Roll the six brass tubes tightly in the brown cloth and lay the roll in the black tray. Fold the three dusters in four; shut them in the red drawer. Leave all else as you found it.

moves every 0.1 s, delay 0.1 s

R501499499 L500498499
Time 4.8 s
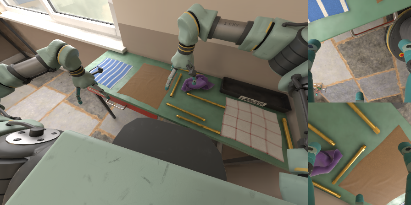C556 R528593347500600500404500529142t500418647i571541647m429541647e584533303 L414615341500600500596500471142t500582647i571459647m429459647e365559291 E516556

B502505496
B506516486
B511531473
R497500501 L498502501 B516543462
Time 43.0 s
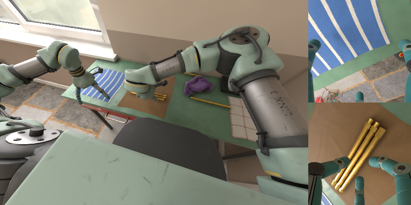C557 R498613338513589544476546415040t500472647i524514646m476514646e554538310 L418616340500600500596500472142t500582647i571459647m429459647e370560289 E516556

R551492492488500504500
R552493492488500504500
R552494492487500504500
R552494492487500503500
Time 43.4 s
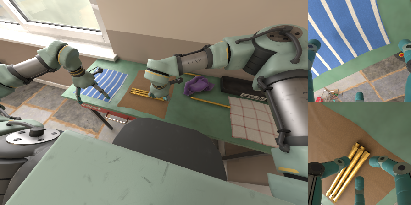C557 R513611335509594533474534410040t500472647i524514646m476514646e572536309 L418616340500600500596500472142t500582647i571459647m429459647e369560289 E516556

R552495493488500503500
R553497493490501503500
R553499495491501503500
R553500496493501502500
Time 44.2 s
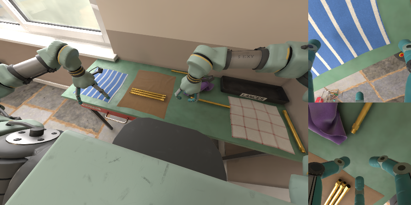C557 R546611332504599513472514405040t500472647i524514646m476514646e604538296 L418616340500600500596500472142t500582647i571459647m429459647e369560289 E516556

R553502498495501502500e532500475
R553502498495501502500
R553503498495502502500
R552503498495501502500
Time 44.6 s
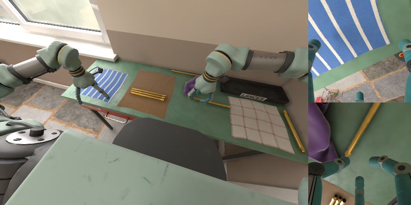C557 R562612332502600507470508405040t500472647i524514646m476514646e615538288 L418616340500600500596500472142t500582647i571459647m429459647e369560289 E516556

R549506498495502501500
R544510498495501501500
R536518498496501501500
R527526499
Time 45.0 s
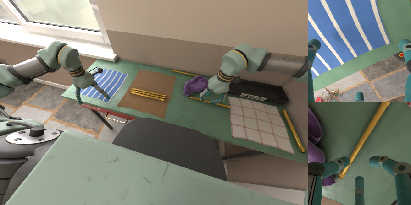C557 R577615332501600502469502405040t500472647i524514646m476514646e623539281 L418616340500600500596500472142t500582647i571459647m429459647e369560289 E516556

R517529499
R509527499499500500500
R503518499
hold
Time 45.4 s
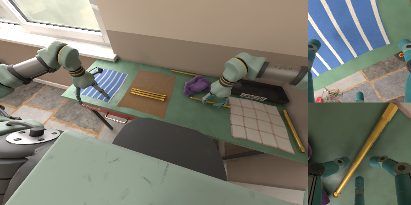C557 R582624332500600500469500405040t500472647i524514646m476514646e625544279 L418616340500600500596500472142t500582647i571459647m429459647e369560289 E516556

hold
hold
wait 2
Rt500506500i496498500m504498500
hold
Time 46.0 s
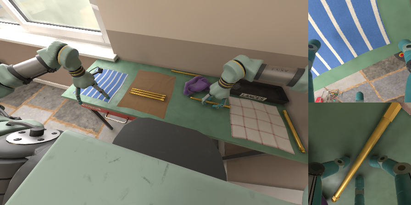C557 R582625332500600499469500405040t500472647i524514646m476514646e625546279 L418616340500600500596500472142t500582647i571459647m429459647e369560289 E516556

Ri496498500m504498500
Rt500506500i496498500m504498500
Rt500505500i496498500m504498500
Rt500506500i496498500m504498500
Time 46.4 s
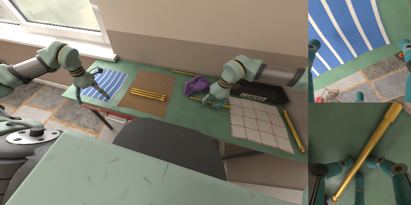C557 R582625332500600500469500405028t500479647i520511646m480511647e625546279 L418616340500600500596500472142t500582647i571459647m429459647e369560289 E516556

Rt500506500i496498500m504497500
Rt500500499i496497500m504497500
Ri496497500m504497500
Ri495496500m505497500
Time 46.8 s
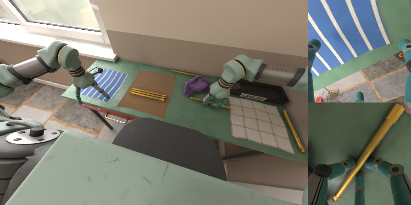C557 R582625332500600500469500405022t500481647i516510647m484510647e625546279 L418616340500600500596500472142t500582647i571459647m429459647e369560289 E516556

R501500499t500501500i495496500m505497500
Rt500501500i495496500m505497500
Rt500501500i494496499m506496499
Ri494496499m506496499
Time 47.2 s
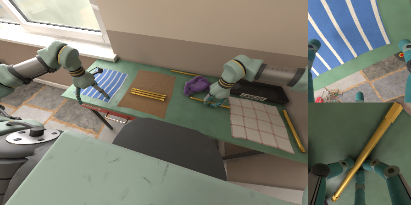C557 R582625331500600499469499405017t500479647i512508648m488508648e625546279 L418616340500600500596500472142t500582647i571459647m429459647e369560289 E516556

Ri494495499m506496499
Ri494495499m505496499
Rt500503499i498497499m502497499
Rt500509496i491493494m508494494
Rt500516493i484489488m515490488
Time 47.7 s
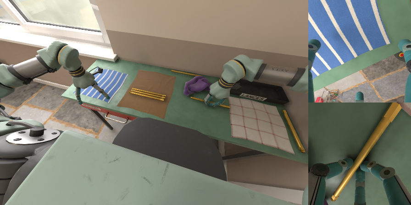C557 R582625332500600499469499405011t500478647i507506647m493506647e625546280 L418616340500600500596500472142t500582647i571459647m429459647e369560289 E516556

Rt500519491i480487484m520487485
Ri481487485
Rt500515493i485490489m514490490
Rt500510496i491493494m509494494
Rt500507498i495496497m505496498
Rm505496497
hold
R501500499i494495496
R501494498
R500486498
R496476497
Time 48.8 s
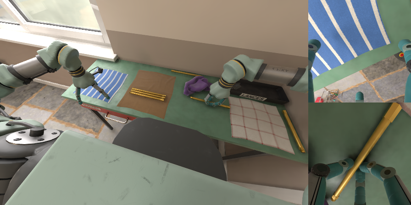C557 R582624331500600499469499405008t500480647i506505646m494504646e625545279 L418616340500600500596500472142t500582647i571459647m429459647e369560289 E516556

R492469498
R484469499
R478473501
R469482503
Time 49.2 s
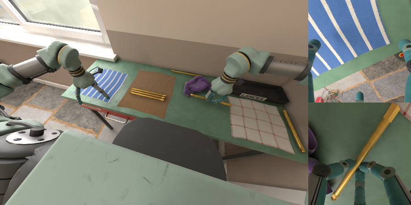C557 R579616331500600499469500405007t500481647i506504646m494504646e624541279 L418616340500600500596500472142t500582647i571459647m429459647e369560289 E516556

R464488505
R458493506500499500500
R456496507
R454497507
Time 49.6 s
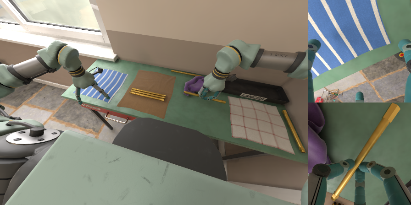C557 R568612333500600499469499405007t500481647i506504646m494504646e619538285 L418616340500600500596500472142t500582647i571459647m429459647e369560289 E516556

R454498507
R454497507
R455498507501499501500
R455498506
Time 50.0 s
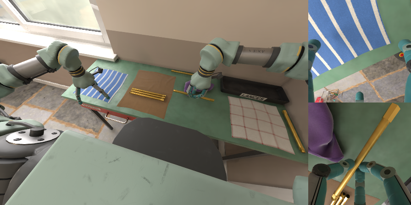C557 R553612335501600499469499405007t500481647i506504646m494504646e609539293 L418616340500600500596500472142t500582647i571459647m429459647e369560289 E516556

R454498506
R454497507500499500500
R454497507
R454497507500499500500
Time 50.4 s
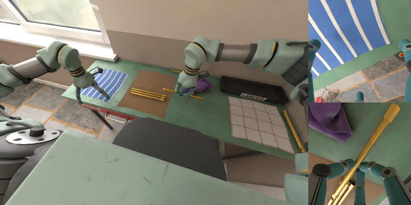C557 R539612338500600500470500404007t500481647i506504646m494504646e599539300 L418616340500600500596500472142t500582647i571459647m429459647e369560289 E516556

R454498507
R454498507
R455498507501499500500
R455498507
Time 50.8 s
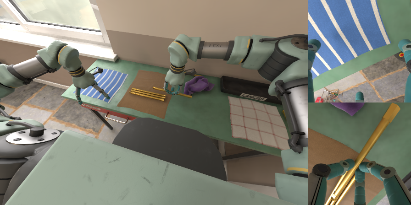C557 R525611340500600499471499404007t500481647i506504646m494504646e586540305 L418616340500600500596500472142t500582647i571459647m429459647e369560289 E516556

R455499508
R455501509
R456504510
R457507510
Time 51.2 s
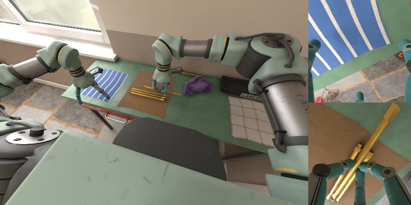C557 R510612343501600500472500404007t500481647i506504646m494504646e573540309 L418616340500600500596500472142t500582647i571459647m429459647e369560289 E516556

R459509510
R461512509
R465514509
R475517506
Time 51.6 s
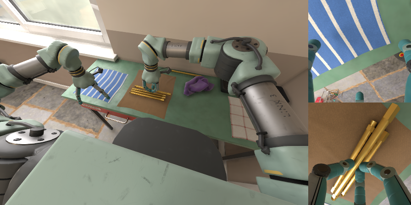C557 R497615347501600499472500404007t500481647i506504646m494504646e558543311 L418616340500600500596500472142t500582647i571459647m429459647e369560289 E516556

R486518503
R495513500
hold
hold
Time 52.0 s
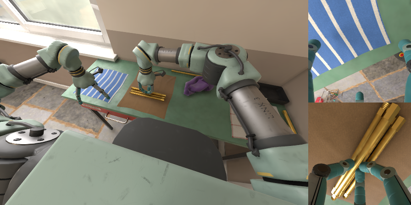C557 R492620348501600500472500404006t500481647i506504646m494504646e551548311 L418616340500600500596500472142t500582647i571459647m429459647e370560289 E516556

hold
hold
R501501499t500505498i495496497m504497497
Rt500503499i501500499m498500499
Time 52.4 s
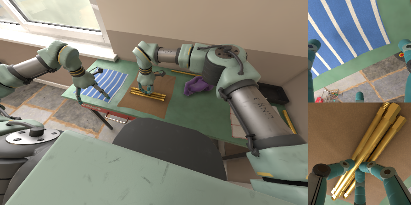C557 R492620348500600500472500404006t500481647i506504646m494504646e551548311 L418616340500600500596500472142t500582647i571459647m429459647e370560289 E516556

Rt500500499i508504500m492504500
Rt500499500i510505501m490505501
Ri511504501m490504501
Ri509503501m493503501
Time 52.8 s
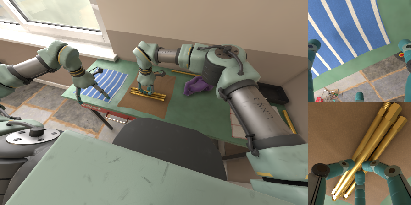C557 R492621349500600500472500404017t500481646i513508646m487508646e551548311 L418616340500600500596500472142t500582647i571459647m429459647e370560289 E516556

Ri503501500m497501500
Rt500501500
Ri498499500m501499500
Rt500506498i493496497m507496497
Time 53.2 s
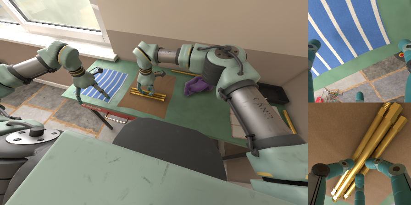C557 R492621348500600500472500404024t500480647i518510647m483510646e551548311 L418616340500600500596500472142t500582647i571459647m429459647e370560289 E516556

Ri493496497
Rt500506498i494496497
hold
Ri497498499
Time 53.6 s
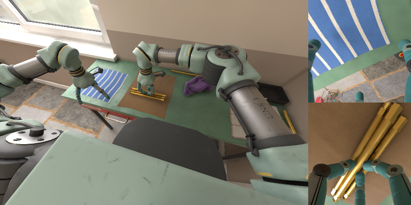C557 R492621348500600500472500404014t500482646i512508644m488508644e551548311 L418616340500600500596500472142t500582647i571459647m429459647e370560289 E516556

Ri498498499 E498500
E483496
E454490
E419482
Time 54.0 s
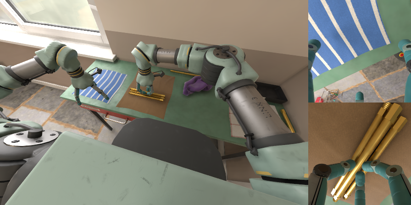C557 R491621348500600500473500404013t500483646i511508644m489508644e550548312 L417616339500600500596500473142t500582647i571459647m429459647e369560288 E515556

E386476
E366471
E360470
E372472
